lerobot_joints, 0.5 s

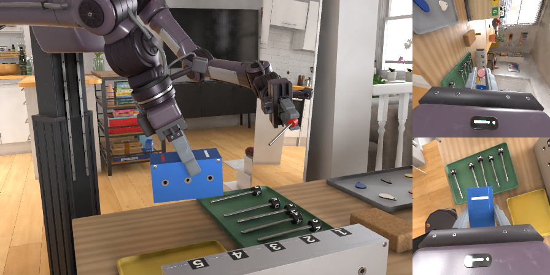R joints 53 55 -53 71 -69 -3 -122, 594 -341 122, 28 33 -90, 61 -78 -10, 53. L joints 37 10 -34 60 -33 0 -75, 690 -59 155, 56 -78 -28, 6 -30 95, 19. Torso joints 795. Camera 934 -895 303, -48 85 -21, 88 48 -2
{"right_j1.pos": 53.5, "right_j2.pos": 55.2, "right_j3.pos": -53.3, "right_j4.pos": 70.5, "right_j5.pos": -69.1, "right_j6.pos": -2.9, "right_j7.pos": -122.4, "right_grip.pos": 48, "left_j1.pos": 36.6, "left_j2.pos": 10.0, "left_j3.pos": -34.4, "left_j4.pos": 60.0, "left_j5.pos": -33.2, "left_j6.pos": 0.3, "left_j7.pos": -75.5, "left_grip.pos": 17, "t1.pos": 795.0}

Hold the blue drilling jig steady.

{"right_j1.pos": 58.4, "right_j2.pos": 43.0, "right_j3.pos": -52.6, "right_j4.pos": 61.8, "right_j5.pos": -67.1, "right_j6.pos": -12.8, "right_j7.pos": -102.7, "right_grip.pos": 39, "left_j1.pos": 36.8, "left_j2.pos": 10.8, "left_j3.pos": -33.5, "left_j4.pos": 58.2, "left_j5.pos": -31.2, "left_j6.pos": 5.6, "left_j7.pos": -77.9, "left_grip.pos": 0, "t1.pos": 795.1}
